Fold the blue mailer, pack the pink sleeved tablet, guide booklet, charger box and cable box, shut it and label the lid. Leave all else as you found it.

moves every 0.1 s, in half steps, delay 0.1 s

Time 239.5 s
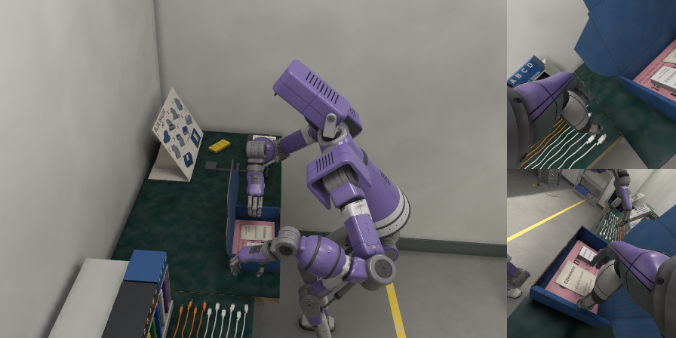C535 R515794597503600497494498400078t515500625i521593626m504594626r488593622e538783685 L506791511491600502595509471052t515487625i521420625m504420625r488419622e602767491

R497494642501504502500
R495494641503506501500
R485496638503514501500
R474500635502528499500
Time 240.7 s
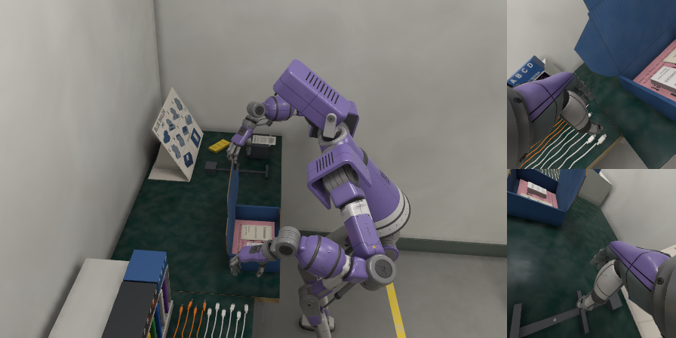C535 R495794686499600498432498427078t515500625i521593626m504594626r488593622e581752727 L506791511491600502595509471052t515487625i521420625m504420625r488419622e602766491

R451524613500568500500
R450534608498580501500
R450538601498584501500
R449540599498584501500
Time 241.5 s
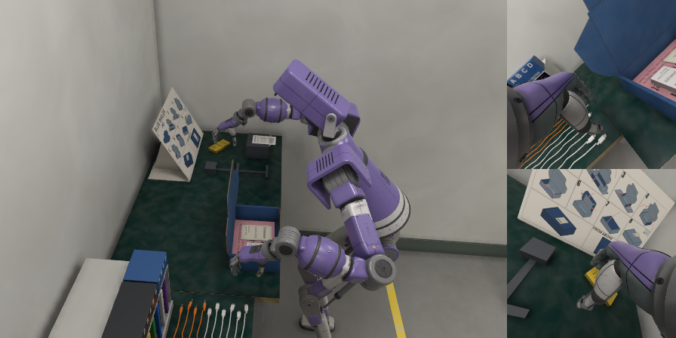C535 R475806732497600496404498528078t515500625i521593626m504594626r488593622e574760723 L506791511492600502595509471052t515487625i521420625m504420625r488419622e602766491

R468524555501550502500
R477516533500532500500
R487508513502516499500
hold
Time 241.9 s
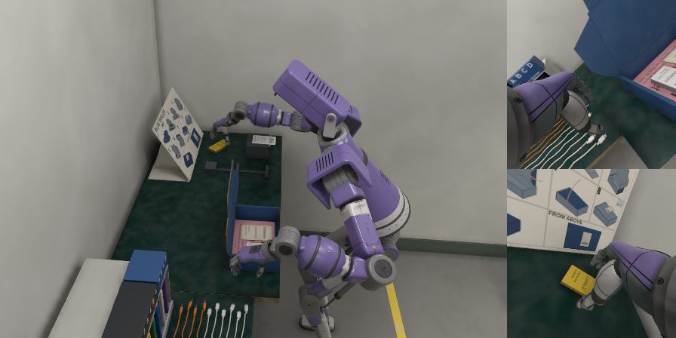C535 R468811745495600496421499562078t515500625i521593626m504594626r488593622e564766718 L506791511492600502595509471052t515487625i521420625m504420625r488419622e602766491

R499500498
hold
R499502498t500502500i500498500m500497500r499497500
R499508498t500508500i500492500m500492500r499492500
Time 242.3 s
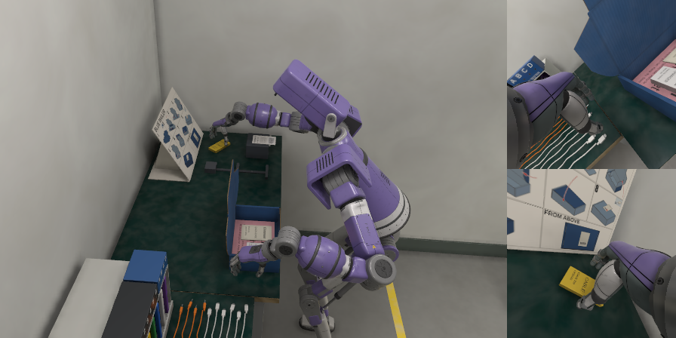C535 R468811745495600497423498563078t515500625i521593626m504594626r488593622e563767718 L506791511492600502595509471052t515487625i521420625m504420625r488419622e602766491

R499516498t500511500i500489500m500488500r500488500
R499526498t500511500i500489500m500488500r500488500
R499532496t500510500i500489500m500488500r500488500
R499530496t500510500i500488500m500488500r500489500
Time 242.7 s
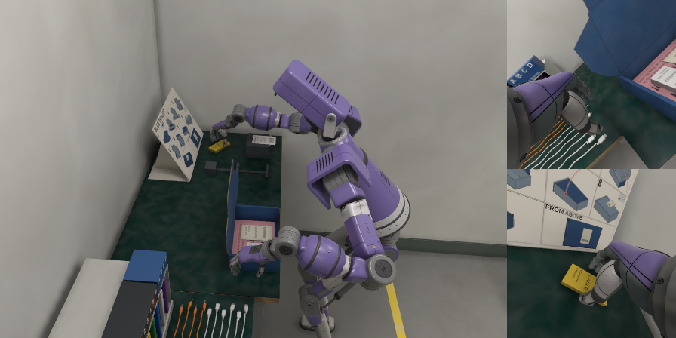C535 R468815745495600497423498563054t515512625i521581626m504580626r487580622e563768717 L506791511492600502595509471052t515487625i521420625m504420625r488419622e602766491

R499522498t500509500i500495500m500494500r500495500
R501518497t500503500i500495500m500495500r500497500
Rt500503499i500497499m500499499
Rt500506499i500495499m500498500
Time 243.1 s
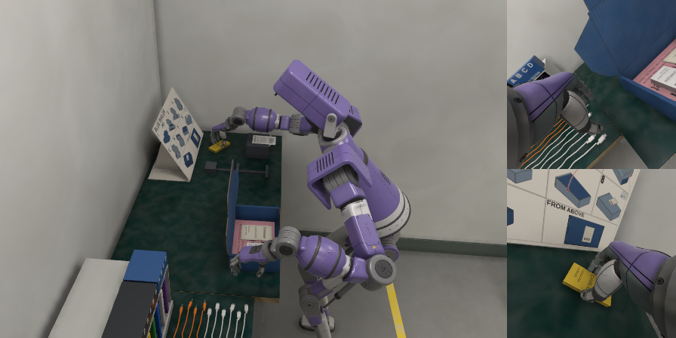C535 R467817745494600498423497563042t515517625i521573626m504574625r487572622e563769716 L506791511491600502595509471052t515487625i521420625m504420625r488419622e602766491

Ri500496499
hold
Ri500497500
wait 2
R503504497
R504490494497498497500
R509470484499488498500t500506499i500495499m500495499r500498499
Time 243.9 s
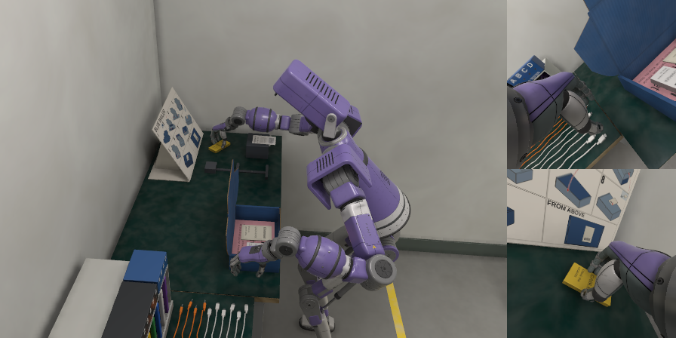C535 R467817745495600498422497563039t515520624i521572625m504575625r487573622e563769716 L506791511492600502595509471052t515487625i521420625m504420625r488419622e602767491

R517450469500474500500t500506499i500494499m500495499r500498499
R531448441502452499500t500506499m500495499
R542456416502430499500t500506499i500497500
R546464404502420499500t500497501i500505501m500501501r500500501
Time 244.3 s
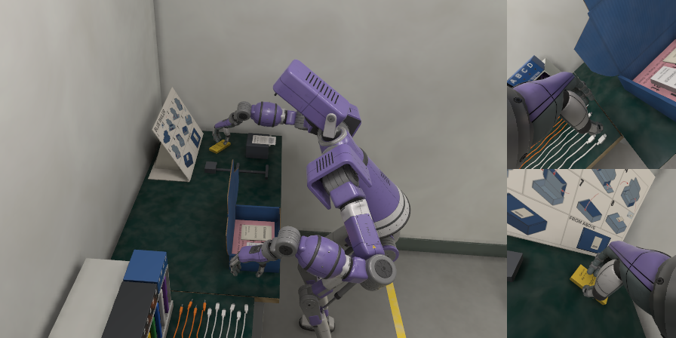C535 R472808736496600498409497542025t515527623i521565624m504569624r487570621e570765720 L506791511492600502595509471052t515487625i521420625m504420625r488419622e602766491

R532476432502444499500i500505501
R513490475499478498500
hold
hold
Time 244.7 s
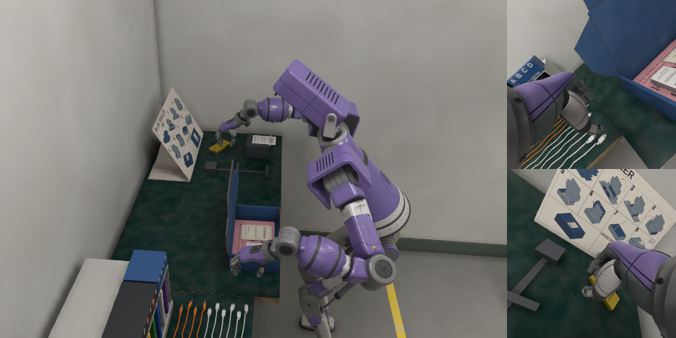C535 R477803725497600498401497511031t515524624i521570625m504570625r487571622e578758725 L506791511492600502595509471052t515487625i521420625m504420625r488419622e602766491

hold
R493504511500508500500t500497500i500503500m500503500r500503500
R484512527500518500500t500491500i500509500m500509500r500509500
R472520549498534501500t500486500i500514500m500514500r500513500
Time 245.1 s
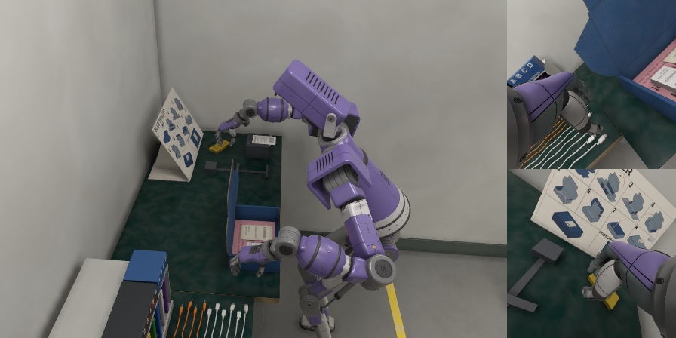C535 R477804726497600498401498514035t515522624i521572625m504572625r487572622e577758725 L506791511492600502595509471052t515487625i521420625m504420625r488419622e602766491

R463528567498548501500t500483500i500517500m500516500r500515500
R459532573498552501500t500483500i500516500m500516500r500517500
R460530570498550501500
R468524557500542500500r500506499
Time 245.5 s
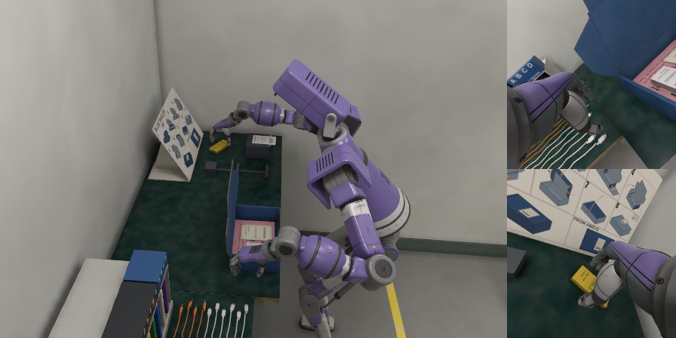C535 R469810740496600496411498545075t515502624i521592626m504592626r487592622e569764720 L506791511492600502595509471052t515487625i521420625m504420625r488419622e602766491

R479514537500528500500
R489506518503514501500
hold
R501502502
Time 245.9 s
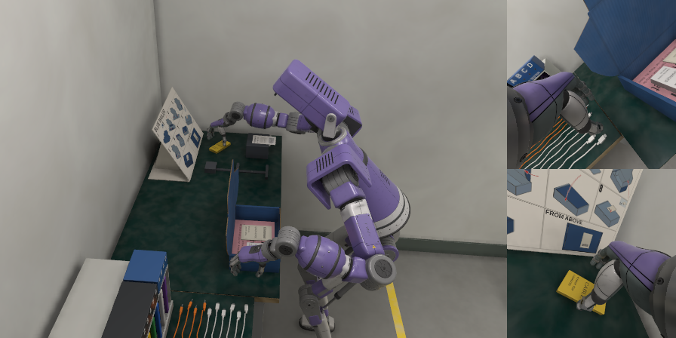C535 R465813747496600497420498560081t515499624i521594626m504595626r487595621e560767716 L506791511492600502595509471052t515487625i521420625m504420625r488419622e602766491

R501500502500500500500
hold
hold
hold
R503508497
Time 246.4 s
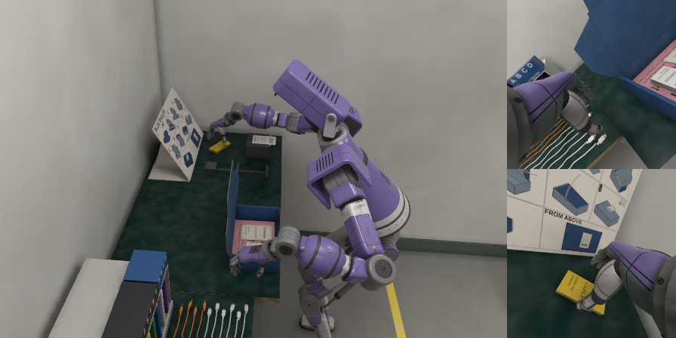C535 R465813747496600497420498560081t515499624i521594626m504595626r487595621e560767716 L506791511492600502595509471052t515487625i521420625m504420625r488419622e602766491

R506518494
R509524490
R513528489
R511526490
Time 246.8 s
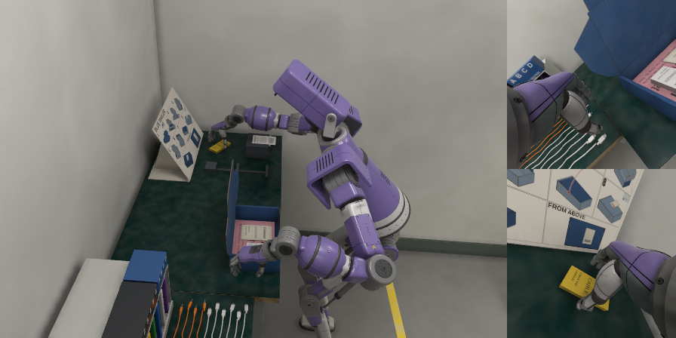C535 R467816745496600497420498560081t515499624i521594626m504595626r487595621e562768716 L506791511492600502595509471052t515487625i521420625m504420625r488419622e602766491

R510522492
R505512496
hold
hold
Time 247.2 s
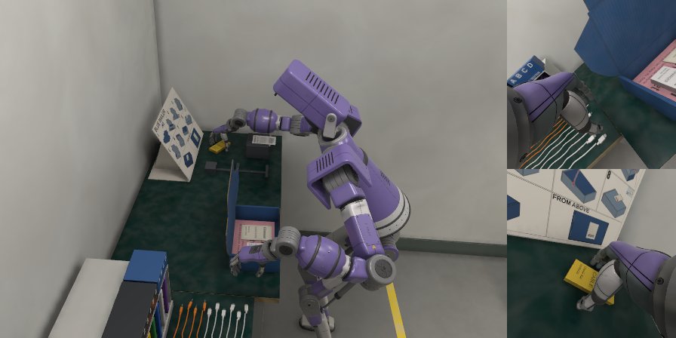C535 R468820744495600497420498560081t515499624i521594626m504595625r487595621e564770716 L506791511492600502595509471052t515487625i521420625m504420625r488419622e602766491

R500502500t500503500i500498500m500497500r500496500
Rt500509500i500492500m500492500r500491500
Rt500512500i500489500m500488500r500487500
Rt500512500i500489500m500488500r500487500
R500502500t500512500i500489500m500488500r500488500
Rt500511500i500488500m500488500r500489500
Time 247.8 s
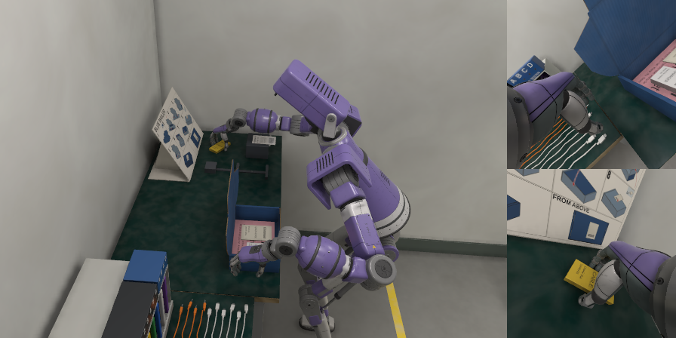C535 R468819744496600497420498560061t515508624i521583626m504585625r487582621e564770716 L506791511492600502595509471052t515487625i521420625m504420625r488419622e602766491

Rt500511500i500493500m500489500r500495500
Rt500498500i500499500m500495500r500499500
Rt500502500i500497500m500500499
Rt500509499i500493499m500499499r500499500
Rt501517498i500490498m500497499r500498500
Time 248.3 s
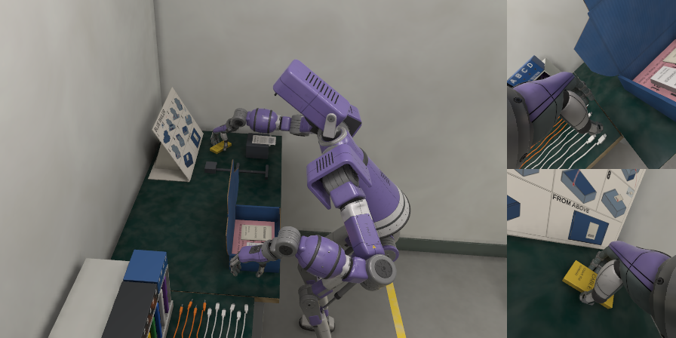C535 R468819744496600497420498560048t515512625i521575626m504575625r487574621e564770716 L506791511492600502595509471052t515487625i521420625m504420625r488419622e602766491

Rt501519497i500490498m500496499
Rt501520497i500489498m500494499r500498500
Rr500497500
R500500500t501519497
R500494500
R498482501
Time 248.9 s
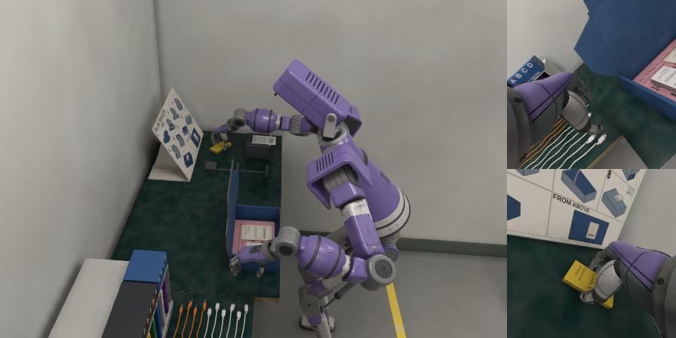C535 R469819744496600497420499560045t515514624i521574626m504574625r487573622e564770716 L506791511492600502595509471052t515487625i521420625m504420625r488419622e602766491

R500462500
R503448495500496500500
R515450470502474499500r501497499
R530458439502450499500
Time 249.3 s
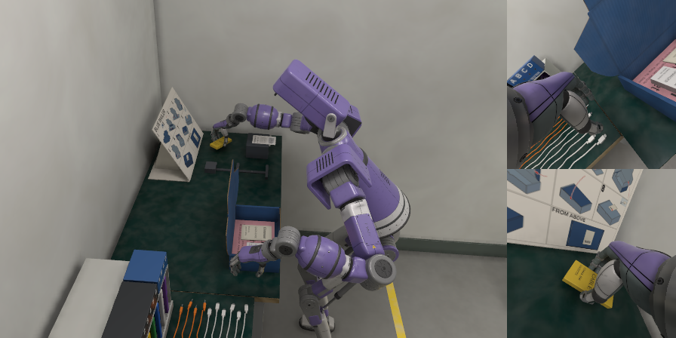C535 R469811743496600497419498558045t515514624i521574626m504574625r487573622e565767718 L506791511492600502595509471052t515487625i521420625m504420625r488419622e602766491

R542462416503432501500
R545466407502426499500
R547468406502424499500
R547468406502422499500
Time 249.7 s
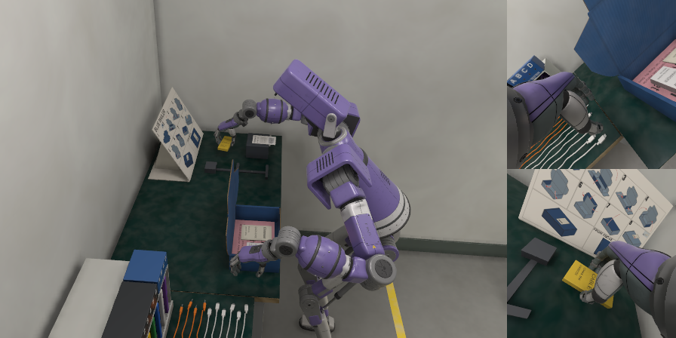C535 R476805728497600498402497520045t516514624i521574626m504573625r488573622e576760724 L506791511492600502595509471052t515487625i521420625m504420625r488419622e602766491

R546466404502422499500
R545468407501424497500
R547470402501424497500
R546474398499428498500
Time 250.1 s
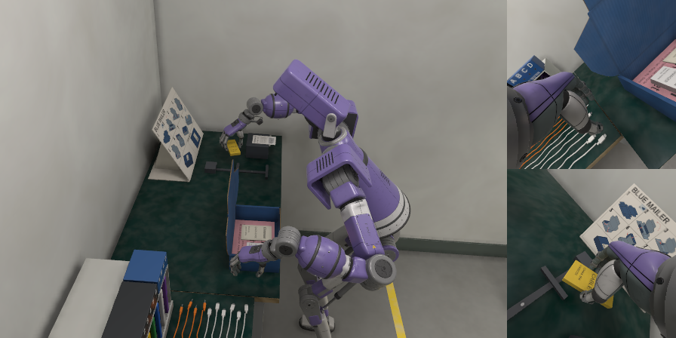C535 R487797706498600500409498459045t516514624i521574626m504573625r488573622e582751728 L506791511492600502595509471052t515487625i521420625m504420625r488419622e602766491

R546482392498438501500
R547490383498446501500
R547494381499450498500
R546494379499450498500
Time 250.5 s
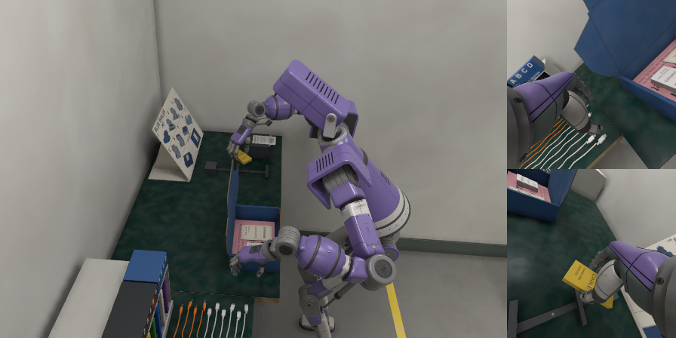C535 R497794683498600499434498425045t516514624i521574626m504573625r488573622e581751727 L506791511492600502595509471052t515487625i521420625m504420625r488419622e602766491

R545494384497452499500
R547496381497452499500
R545496382498452501500
R542496380500454500500
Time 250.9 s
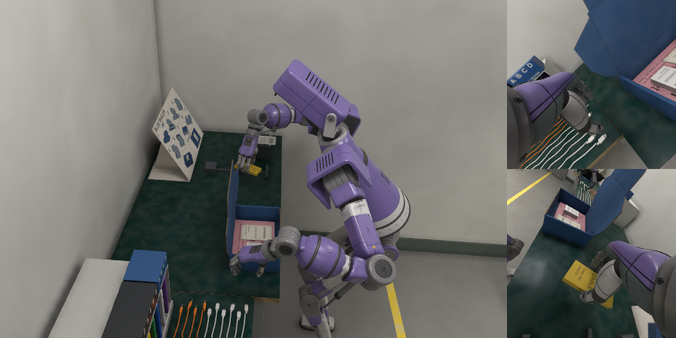C535 R507793658499600499464499407045t516514624i521574626m504573625r488573622e573760723 L506791511492600502595509471052t515487625i521420625m504420625r488419622e602766491

R537496378499460498500
R529498379499470496500
R518502378499482496500
R511504376499490496500
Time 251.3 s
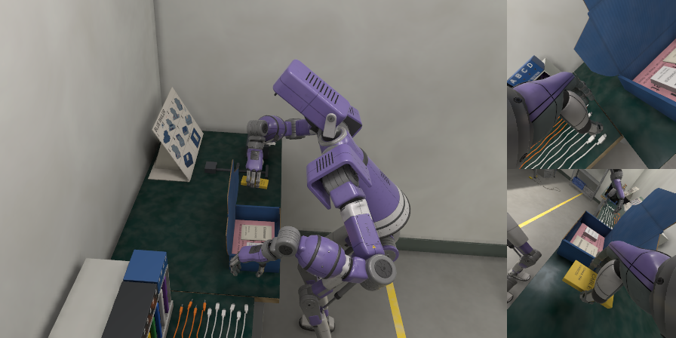C535 R514792632501600499490499401045t516514624i521574626m504573625r488573622e557772712 L506791511492600502595509471052t515487625i521420625m504420625r488419622e602766491

R506504373497494497500
R506506373497494497500
R506510373499494496500
R505518382499496496500
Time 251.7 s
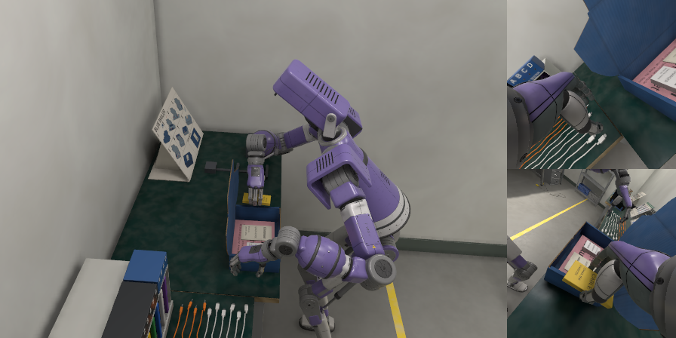C535 R515794609503600498494499400045t516514624i521574626m504573625r488573622e541781692 L506791511492600502595509471052t515487625i521420625m504420625r488419622e602766491

R504546412
R504574437
R501580466498500501500
R501570483
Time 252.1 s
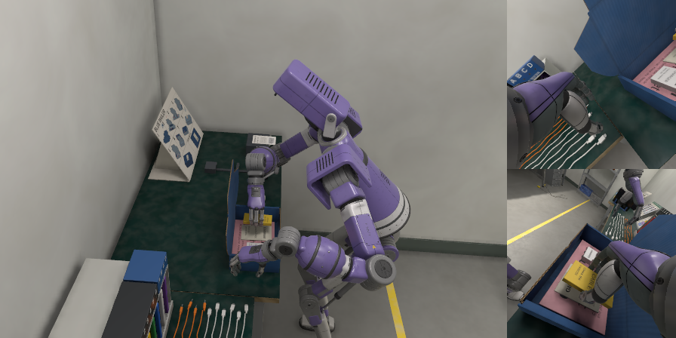C535 R517805588505600499497499400045t516514624i521574626m504573625r488573622e537786676 L506791511492600502595509471052t515487625i521420625m504420625r488419622e602766491

R500552494
R500534500
R499518503
hold
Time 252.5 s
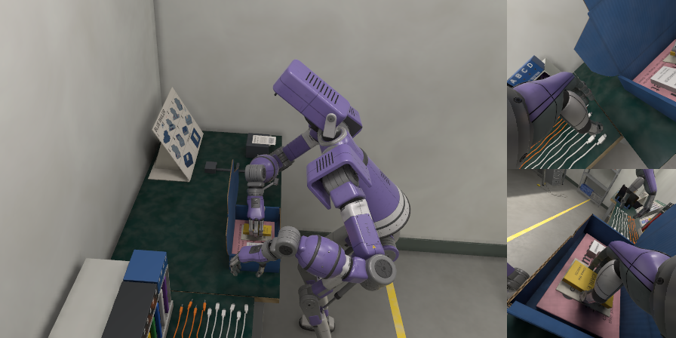C535 R517814587505600498497498400045t516514624i521574626m504573625r488573622e541790675 L506791511492600502595509471052t515487625i521420625m504420625r488419622e602766491

Rt499519497i499489498m501495499
R500500500
Rt499514498i500492498m501497499r500498500
Rt500505500i500497500m500499500r500499500
Rt500499500i500501500m499500500r500501500
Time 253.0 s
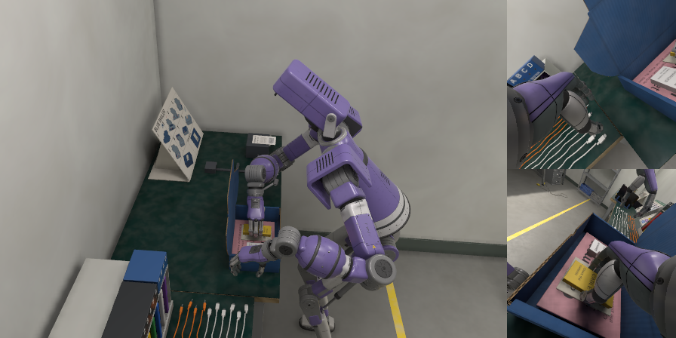C535 R516815587505600498497498400045t515514624i521574625m504574625r488573622e541790676 L506791511492600502595509471052t515487625i521420625m504420625r488419622e602766491

Rt500499500i500501500m499501500r500501500
Rt500499500i500502500m500502500r500502500
Rt500498500i500502500m500503500r500503500
Rt500495500i500507500m500507500r500507500
Rt500490500i500511500m500511500r500512500
Rt500493500
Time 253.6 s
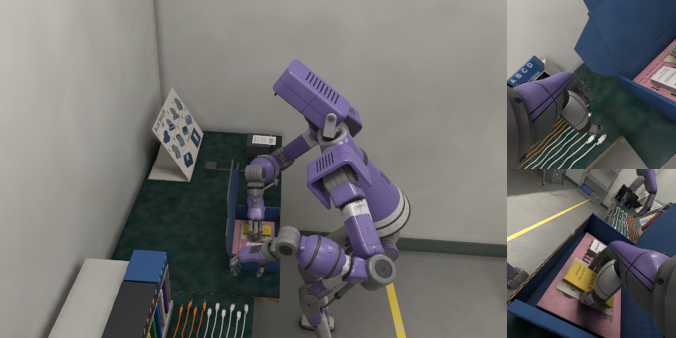C535 R516815587505600498497498400051t515511624i521577626m504577625r488576622e541790676 L506791511492600502595509471052t515487625i521420625m504420625r488419622e602766491

Rt500498500
Rt500503500
Rr500501500
R500498500
R500488500
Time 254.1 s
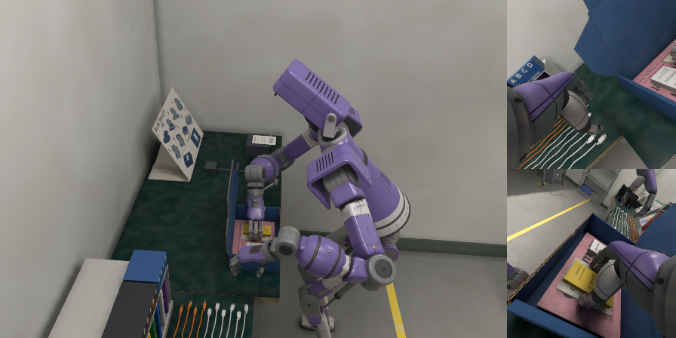C535 R516815587505600498497498400066t515506625i521587626m504587625r488587622e541790676 L506791511492600502595509471052t515487625i521420625m504420625r488419622e602766491

R501470502
R499438511
R499414528
R498416562498502501500
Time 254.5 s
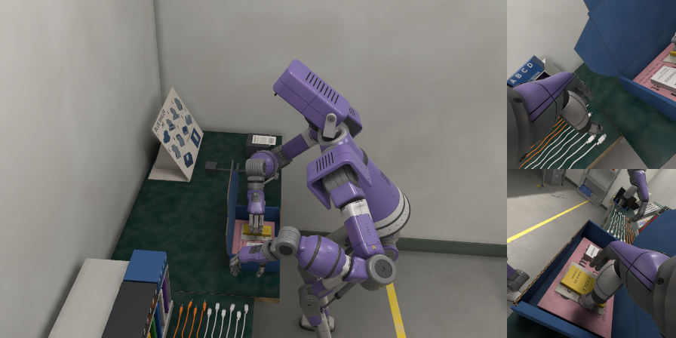C535 R516805589505600498497498400066t515506625i521587626m504587625r488588622e539788676 L506791511492600502595509471052t515487625i521420625m504420625r488419622e602766491

R496434594496504501500
R492456621495504504500
R490472634495504504500
R488480641495506504500
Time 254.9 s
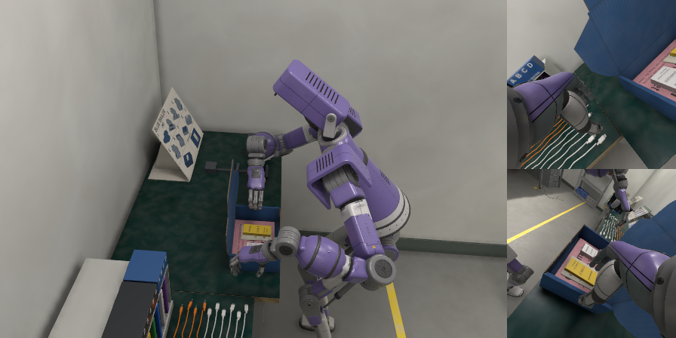C535 R515793609502600494494495400066t515506625i521587626m504587625r488588622e541781690 L506791511492600502595509471052t515487625i521420625m504420625r488419622e602767491

R486480640492506503500e589456601
R476480635491510503500e587454585
R460480625489516504500
R433478615485524505500
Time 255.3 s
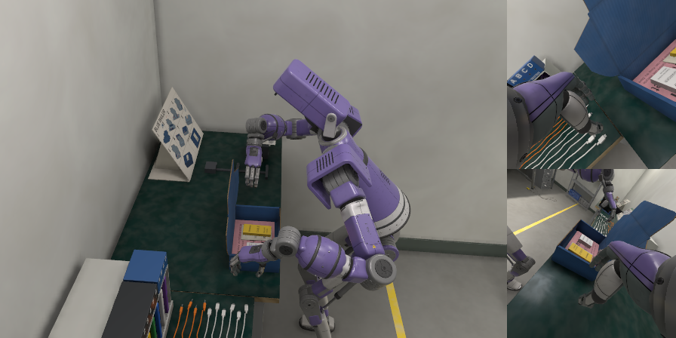C535 R511788637499599488488488401066t515506625i521587626m504587625r488588622e559772712 L506791511491600502595509471052t515487625i521420625m504420625r488419622e602766491

R411478606481530506500
R401478601481534506500
R401478596481536506500
R414480584482532508500
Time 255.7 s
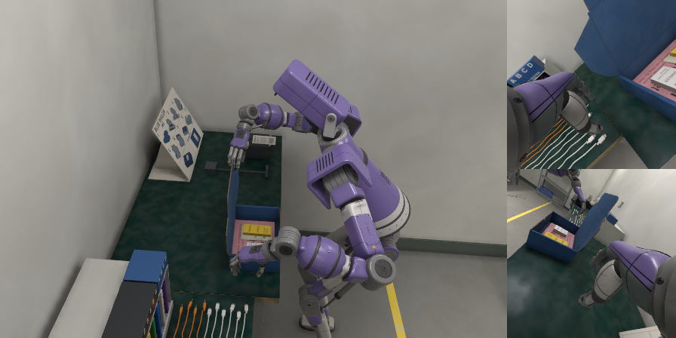C535 R492783659491596475468473409066t515506625i521587626m504587625r488588622e566767718 L506791511492600502595509471052t515487625i521420625m504420625r488419622e602766491

R431484570485526507500
R451490548491518503500
R468494530494510502500
R485498513
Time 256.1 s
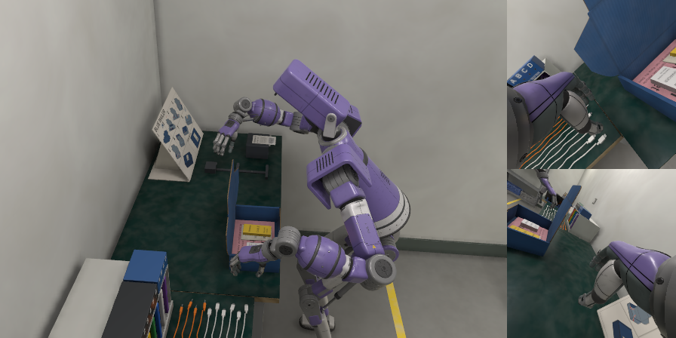C535 R479780672483593468455463419066t515506625i521587626m504587625r488588622e564767718 L506791511492600502595509471052t515487625i521420625m504420625r488419622e602766491

R495498504501502502500
hold
hold
hold
